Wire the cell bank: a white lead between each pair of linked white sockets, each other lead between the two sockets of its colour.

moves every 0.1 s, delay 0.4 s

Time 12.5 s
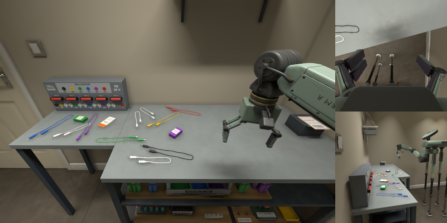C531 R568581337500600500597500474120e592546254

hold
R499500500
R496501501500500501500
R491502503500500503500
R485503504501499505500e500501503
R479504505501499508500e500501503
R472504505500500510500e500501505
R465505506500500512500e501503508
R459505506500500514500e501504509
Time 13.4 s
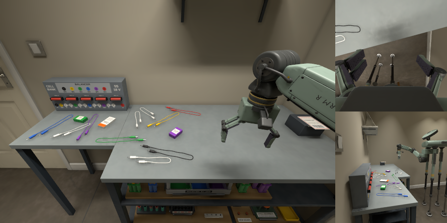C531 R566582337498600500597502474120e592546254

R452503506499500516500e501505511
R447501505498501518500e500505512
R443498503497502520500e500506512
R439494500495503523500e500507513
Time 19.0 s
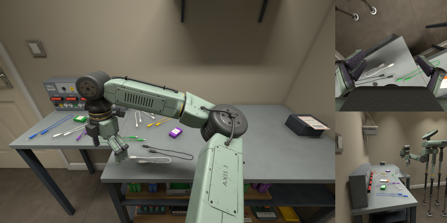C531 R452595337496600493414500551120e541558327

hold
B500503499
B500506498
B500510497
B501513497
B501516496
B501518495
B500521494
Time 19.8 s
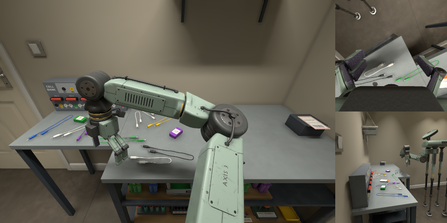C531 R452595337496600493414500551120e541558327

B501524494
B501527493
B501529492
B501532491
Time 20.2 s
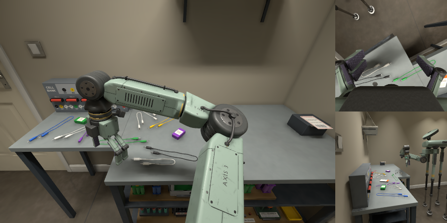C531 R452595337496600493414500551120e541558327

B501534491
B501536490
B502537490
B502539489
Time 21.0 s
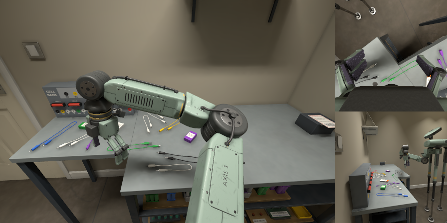C531 R452595337496600493414500551120e541558327

B501545488
B502546488
B502546488
B502546487
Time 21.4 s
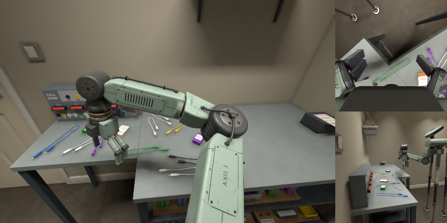C531 R452595337496600493414500551120e541558327

B502546487
B502546487
B502545488
B502544488
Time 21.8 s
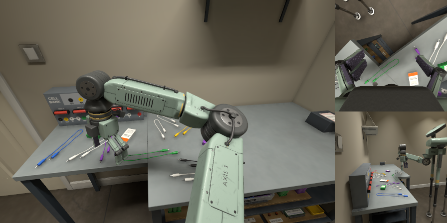C531 R453595337496600493414500551120e541558327

B502543488
B502543488
B502541489
B501538490
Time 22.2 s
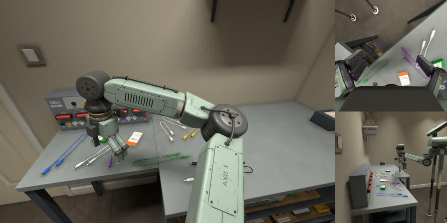C531 R453595337496600493414500551120e543558327

B501537490
B501535491
B501533491
B501531492
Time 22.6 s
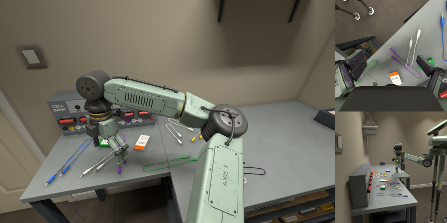C531 R453595337496600493414500551120e543558327

B501528492
B501525493
B501523494
B501519495
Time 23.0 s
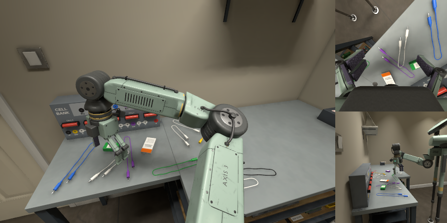C531 R452595337496600493414500551120e541558327

B501516495
B501514496
B500511497
B500508498
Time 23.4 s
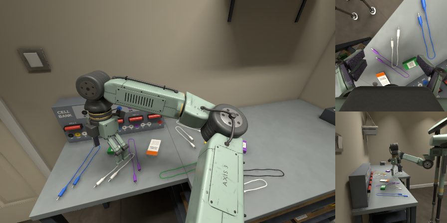C531 R453595337496600493414500551120e542558327

hold
hold
hold
hold
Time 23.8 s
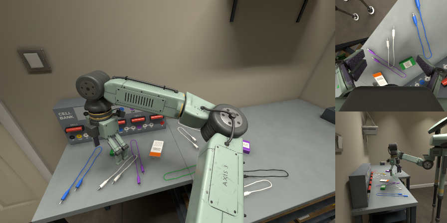C531 R453595337496600493414500551120e542558327

hold
R501505501500500500460
R503512502500500500460
R505522503500499500460
R506529504500499500460
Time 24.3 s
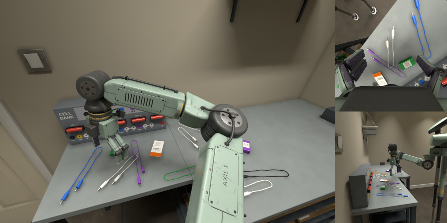C531 R452595337496600493414500551120e541558327

R505529504500499500460e508514500
R503523502500499500460
R502517501500500500460
R501512500500500500460
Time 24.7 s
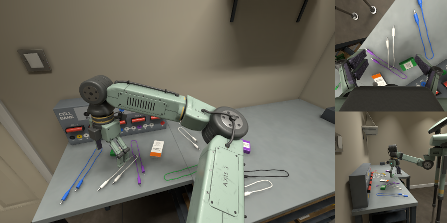C531 R454600338496600493414500551111e543561328

R500507500500500500463
hold
hold
hold
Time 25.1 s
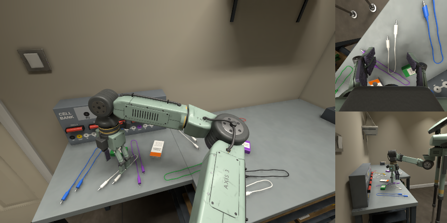C531 R455611339496600492413500550075e545567328

R502506497500499500483
R504513495500497500500
R505519494500496500500
R504523494500496500500e506511499
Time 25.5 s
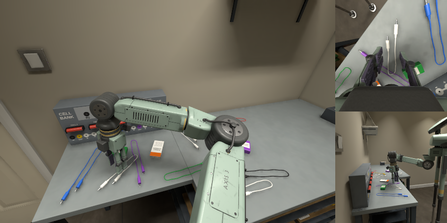C531 R455613339496600492413500550039e545568328

R503522496500497500500e505509499
R501516499e504505499
R500509500e501504500
hold
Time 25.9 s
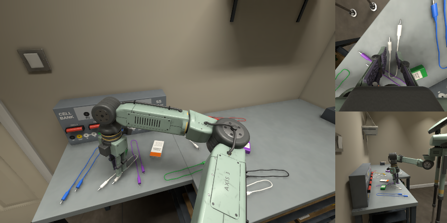C531 R456617337496600492412500547022e547571328

hold
R500502500500500500478
hold
hold
